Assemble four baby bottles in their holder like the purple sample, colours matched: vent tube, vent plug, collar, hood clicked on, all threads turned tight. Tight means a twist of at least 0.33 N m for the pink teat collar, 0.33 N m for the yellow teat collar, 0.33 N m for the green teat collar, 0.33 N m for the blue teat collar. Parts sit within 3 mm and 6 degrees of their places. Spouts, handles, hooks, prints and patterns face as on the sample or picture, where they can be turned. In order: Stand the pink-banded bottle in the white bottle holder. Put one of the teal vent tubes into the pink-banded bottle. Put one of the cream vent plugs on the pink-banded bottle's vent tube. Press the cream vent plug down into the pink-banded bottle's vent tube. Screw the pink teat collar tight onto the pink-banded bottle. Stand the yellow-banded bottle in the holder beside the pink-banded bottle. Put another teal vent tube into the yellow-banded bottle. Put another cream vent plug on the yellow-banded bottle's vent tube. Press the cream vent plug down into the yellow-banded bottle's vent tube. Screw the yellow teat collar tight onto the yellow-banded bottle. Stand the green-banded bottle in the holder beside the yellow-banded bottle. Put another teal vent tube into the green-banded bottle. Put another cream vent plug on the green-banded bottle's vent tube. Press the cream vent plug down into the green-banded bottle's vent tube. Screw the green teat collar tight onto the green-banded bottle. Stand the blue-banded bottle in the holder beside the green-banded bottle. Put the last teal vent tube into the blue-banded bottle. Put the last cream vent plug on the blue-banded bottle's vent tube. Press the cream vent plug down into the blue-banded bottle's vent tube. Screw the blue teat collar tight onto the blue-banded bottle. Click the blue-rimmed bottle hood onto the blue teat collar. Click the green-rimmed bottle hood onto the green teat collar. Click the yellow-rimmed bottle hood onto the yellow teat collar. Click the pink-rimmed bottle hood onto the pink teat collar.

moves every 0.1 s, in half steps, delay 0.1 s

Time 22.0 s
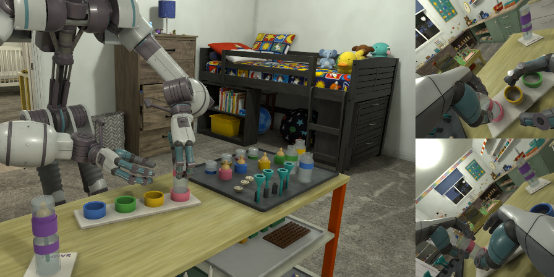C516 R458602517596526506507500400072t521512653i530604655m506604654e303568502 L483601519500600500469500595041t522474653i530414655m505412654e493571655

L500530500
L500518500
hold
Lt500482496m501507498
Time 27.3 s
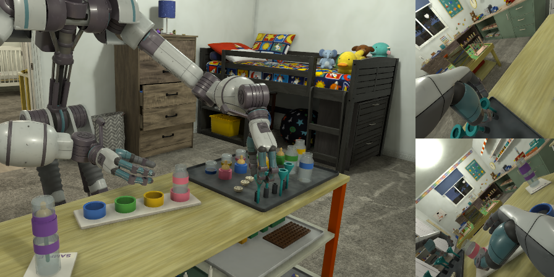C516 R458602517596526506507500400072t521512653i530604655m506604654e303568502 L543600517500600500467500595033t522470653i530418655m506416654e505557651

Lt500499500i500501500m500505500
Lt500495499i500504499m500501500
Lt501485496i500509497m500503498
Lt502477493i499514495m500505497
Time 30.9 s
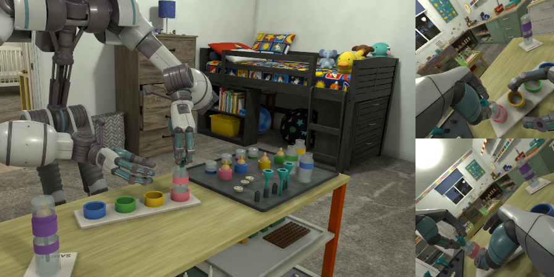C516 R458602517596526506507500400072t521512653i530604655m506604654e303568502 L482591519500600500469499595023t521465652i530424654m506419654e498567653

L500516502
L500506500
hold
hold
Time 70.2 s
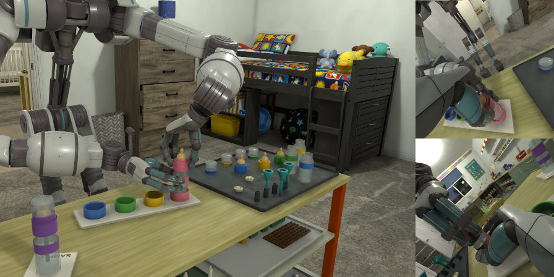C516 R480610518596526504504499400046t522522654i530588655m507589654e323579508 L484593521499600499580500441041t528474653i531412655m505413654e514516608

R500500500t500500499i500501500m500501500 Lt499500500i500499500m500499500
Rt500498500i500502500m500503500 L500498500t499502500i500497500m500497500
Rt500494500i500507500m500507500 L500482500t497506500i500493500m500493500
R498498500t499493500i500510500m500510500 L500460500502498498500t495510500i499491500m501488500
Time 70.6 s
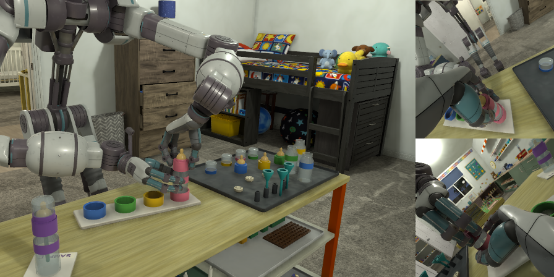C516 R480610518596526505505499400051t522520654i530591655m507592654e323578508 L484592521499600499580500440047t527476653i531409655m505409654e515516608

R486496500t499493500i500511500m499511500 L502434500t496510500i499490500m501488500
R470494498t499494500i500509500m499510500 L506416503500498500500t497507500i499492500e517458509
R448488494m499506500 L522416517500488500500m500497500e526456532
R431484490m500502500 L542430532500476500500e532464557
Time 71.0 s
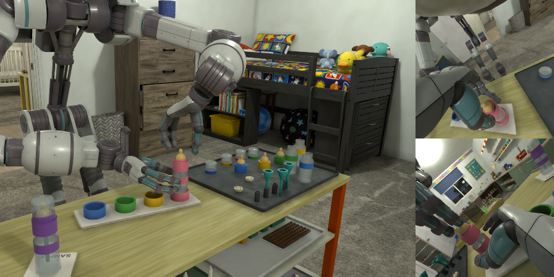C516 R474608517596526505505500400071t521512654i530603655m506605654e317577506 L486576522501600500583499444068t522486653i530398655m506398654e518508611

R418484482 L551452540500466502500t499500500e530478569
R413490475500498500500 L551470540500462502500t499500500
R412490469 L549484537502462500500
R412492469 L549492537502462500500
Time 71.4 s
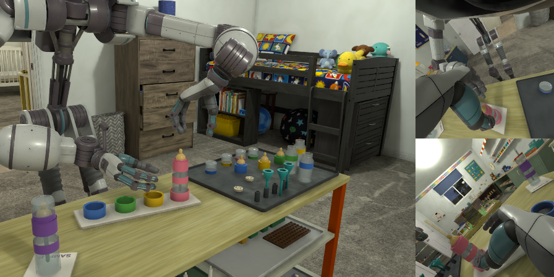C516 R458605513596526505506499400072t521512654i530604655m506605654e305570503 L495569530500600500593500464068t522486653i530398655m505398654e523505623

R418492470e428444479 L549496537500462500500e518496573
R427494473 L549500537500462500500e515494575
R446494480 L549502537500462500500e514496573
R464498487 L551506538500462502500e509500574
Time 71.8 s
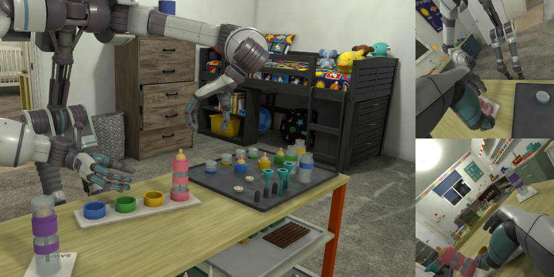C516 R440604507596526505506499400072t521511654i530604655m506605654e287557499 L507568538500600500600500495068t521486653i530398655m505398654e527504642

R483500493 L551506538500462500500e507500574
L549506537498462500500e503498573
R500502500 L547512539500462500500e501500573
L549510539500462500500e500498571
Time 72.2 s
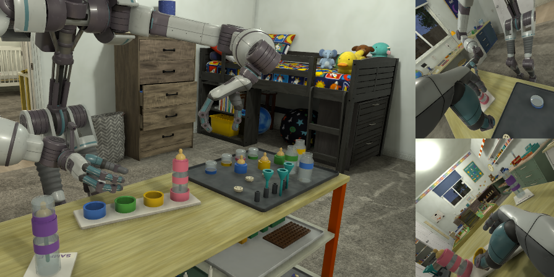C516 R438603506596526506506499400072t521511654i530604655m506605654e285555498 L517570546500600500597500524068t521486653i530398655m505398654e528504657

L549512537500462500500e498500568
L549512537498462500500e496500566
L547512537498462500500e494498568
L547512537500462500500e493498564
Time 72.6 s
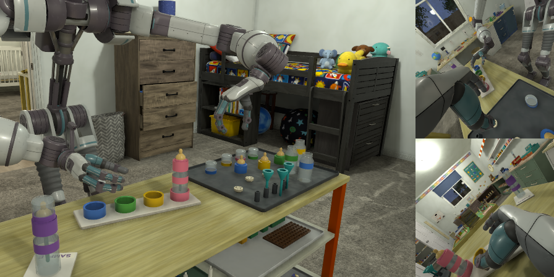C516 R438603506596526506506499400072t521511654i530604655m506605654e285555498 L527572554500600500587500550068t521486653i530398655m505398654e527504671

L547512537500462500500e493494560
L549512537500462500500
L549512537500462500500
L547510537498462498500
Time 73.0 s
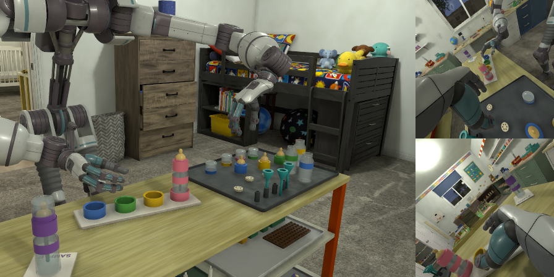C516 R438603506596526506506499400072t521511654i530604655m506605654e285555498 L538575562499600501569500572068t521486653i530398655m505398654e526503683

L547512539498462498500
L547512539500462500500
L549510537500462500500e487486547
L549510537500462498500
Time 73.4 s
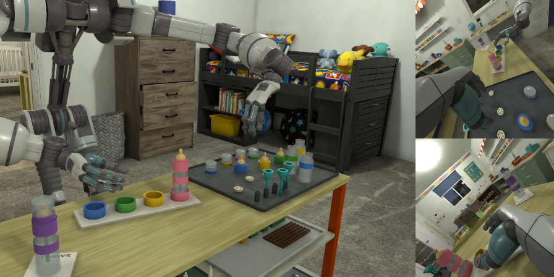C516 R438603506596526506506499400072t521511654i530604655m506605654e285555498 L548577571499600500546500589068t521486653i530398655m505398654e523501694

L549510537500462498500
L547512537500462500500
L547510537498462500500
L547510537498462498500
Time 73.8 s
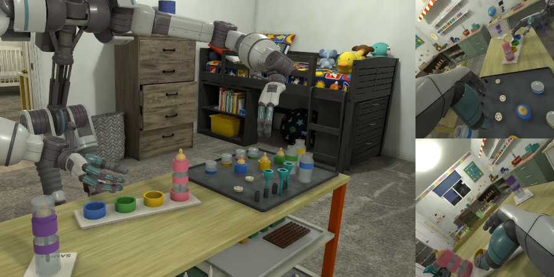C516 R438603506596526506506499400072t521511654i530604655m506605654e285555498 L558580578499600500519500598068t521486653i530398655m505398654e520500702

L547512539500462498500
L547510537500462498500
L549510537500462498500e490486527
L547510537500462498500e490486525
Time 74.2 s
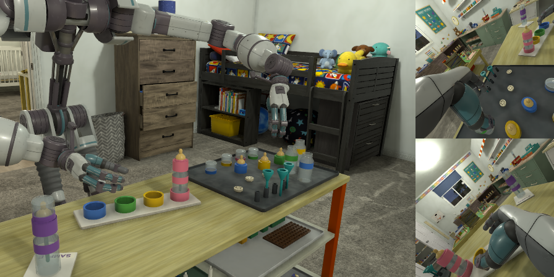C516 R438603506596526506506499400072t521511654i530604655m506605654e285555498 L568582586500600500491500600068t521486653i530398655m505398654e517498708

L547510537500462500500e491490523
L547512537500462500500
L549512537500462498500
L549510537500462498500
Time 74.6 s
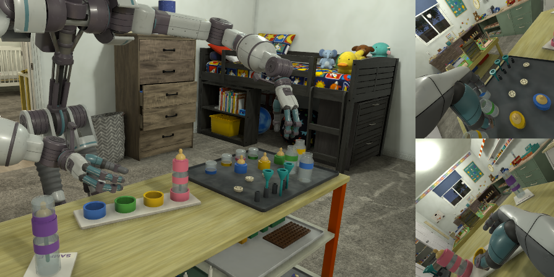C516 R438603506596526506506499400072t521511654i530604655m506605654e285555498 L579584594499600500463500593068t521486653i530398655m505398654e516496712

L547512537500462498500
L549514537500462498500
L556514543500464498500
L560514547500468498500
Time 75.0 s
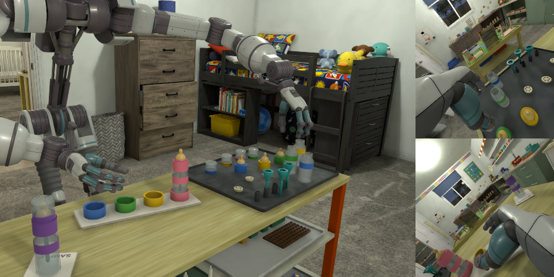C516 R438603506596526506506499400072t521511654i530604655m506605654e285555498 L588587601499600500441500581068t521486653i530398655m505398654e515496714

L552512542500480498500
L538508532500492498500e500496500
L520504515
hold
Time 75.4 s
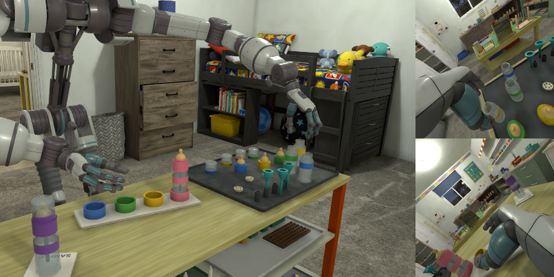C516 R438603506596526505506499400072t521511654i530604655m506605654e285555498 L598589609500600499432500573068t521486653i530398655m505398654e515496714

R500502500502498500500 L500502500
R500500500
R500498500500500500500
hold
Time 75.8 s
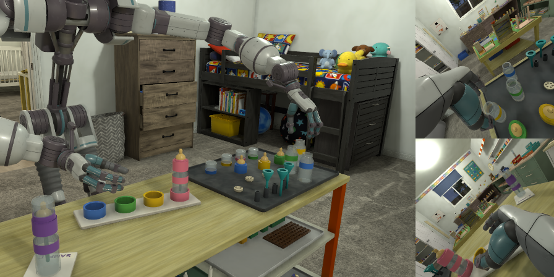C516 R438603506596526506507500400072t521511654i530604655m506605654e285555498 L598589609500600500432500573068t521486653i530398655m505398654e515496714

L500504500
L500520502
L500540502
L502564502
